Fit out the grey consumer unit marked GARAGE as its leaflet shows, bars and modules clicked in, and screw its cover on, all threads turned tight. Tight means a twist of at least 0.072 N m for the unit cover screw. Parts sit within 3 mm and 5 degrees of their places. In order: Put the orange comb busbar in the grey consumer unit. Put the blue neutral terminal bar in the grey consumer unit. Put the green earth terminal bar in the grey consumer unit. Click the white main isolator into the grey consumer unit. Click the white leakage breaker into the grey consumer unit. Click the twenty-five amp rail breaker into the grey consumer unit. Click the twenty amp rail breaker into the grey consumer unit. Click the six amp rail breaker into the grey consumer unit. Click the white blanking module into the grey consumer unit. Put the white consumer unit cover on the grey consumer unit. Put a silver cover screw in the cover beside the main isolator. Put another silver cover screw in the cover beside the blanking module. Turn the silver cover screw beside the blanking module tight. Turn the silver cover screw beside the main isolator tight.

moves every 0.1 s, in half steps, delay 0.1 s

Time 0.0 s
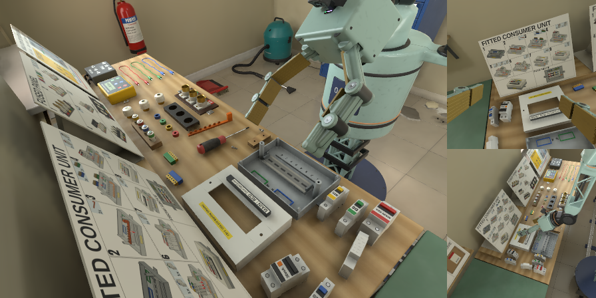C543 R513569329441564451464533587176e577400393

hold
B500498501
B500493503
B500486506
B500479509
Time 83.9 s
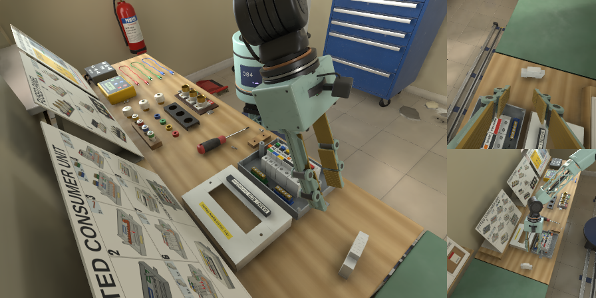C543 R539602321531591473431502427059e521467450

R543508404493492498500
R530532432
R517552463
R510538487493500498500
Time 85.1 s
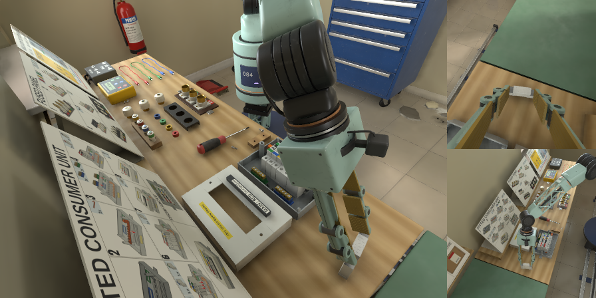C543 R547615304533590472435500424062e524489436

hold
hold
R500502500500500500490
R501502502500500500490
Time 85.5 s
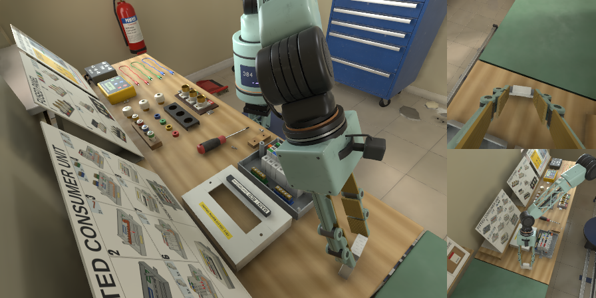C543 R547616304534590471435500424062e524490435

R500502500500500500490
R502502499500500500494
hold
hold
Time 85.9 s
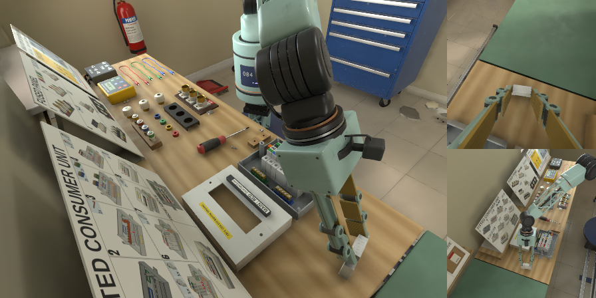C543 R547616304534590471435500424046e524490435

R500502500500500500484
hold
hold
hold
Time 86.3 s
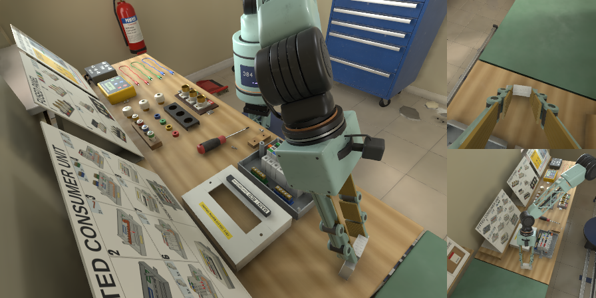C543 R547616304534590471435500424044e524490435

hold
hold
R498458510
R490416523500502500500
R481394546501506502500
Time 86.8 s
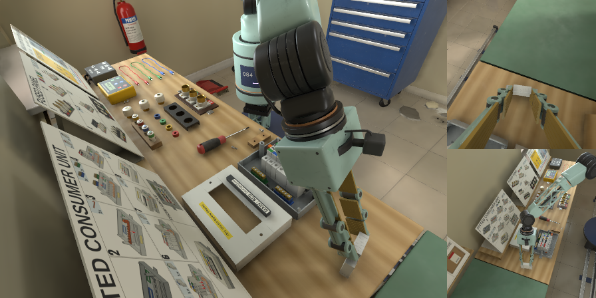C543 R546608306534589470434500425043e523484439

R474416560501508502500
R468444578503508500500
R459460592504506499500
R455482598504506499500
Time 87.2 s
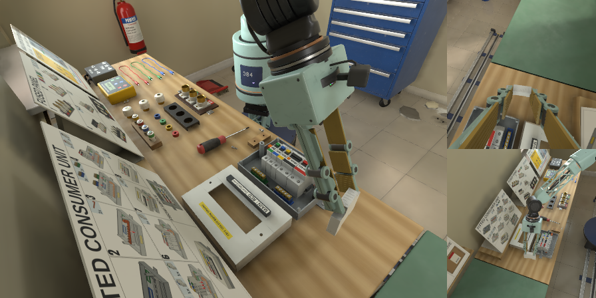C543 R539594322532589467430498429043e521463454

R455488600506506501500
R455488600506506501500
R455488600506506501500
R455488600506506501500
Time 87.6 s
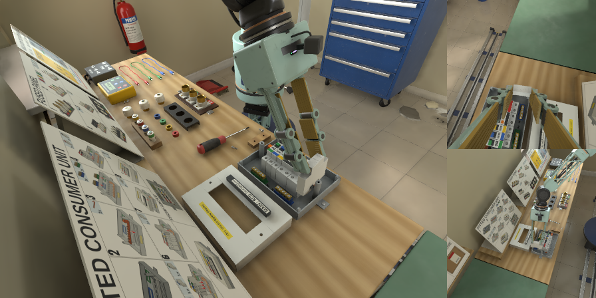C543 R529591343530589465426499433043e516448469

R457490599506506501500
R457490599506506501500
R456492602506506501500
R457500599506506501500
